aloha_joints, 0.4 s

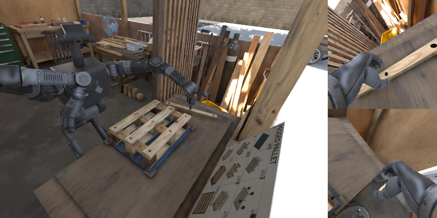R joints 146 39 -118 131 -76 104 -34, 346 -225 211, 0 0 -100, 37 -93 0, 62, tips 15 8 125, 21 85 126, 4 85 126, -12 85 122, -27 88 109. L joints 108 37 -124 54 81 -93 117, 587 478 76, 0 0 -100, 24 -97 0, 44, tips 15 -17 124, 21 -77 125, 4 -76 125, -13 -77 122, -28 -79 110. Torso joints 246. Base. Camera 980 -443 726, -47 67 -58, 80 60 5
[1.888, 0.646, -2.165, 0.935, 1.415, -1.619, 2.048, 0.46, 0.015, -0.017, 0.124, 0.021, -0.077, 0.125, 0.004, -0.076, 0.125, -0.013, -0.077, 0.122, -0.028, -0.079, 0.110, 2.540, 0.679, -2.055, 2.282, -1.324, 1.814, -0.596, 0.65, 0.015, 0.008, 0.125, 0.021, 0.085, 0.126, 0.004, 0.085, 0.126, -0.012, 0.085, 0.122, -0.027, 0.088, 0.109, 0.246, 0.000, 0.000, 0.000]

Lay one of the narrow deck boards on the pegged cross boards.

[1.862, 0.646, -2.161, 0.934, 1.409, -1.602, 2.061, 0.47, 0.015, -0.017, 0.125, 0.021, -0.077, 0.125, 0.004, -0.077, 0.125, -0.013, -0.077, 0.122, -0.027, -0.079, 0.110, 2.540, 0.679, -2.055, 2.282, -1.324, 1.814, -0.596, 0.65, 0.015, 0.008, 0.125, 0.021, 0.085, 0.126, 0.004, 0.086, 0.126, -0.012, 0.085, 0.122, -0.027, 0.088, 0.109, 0.246, 0.000, 0.000, 0.000]
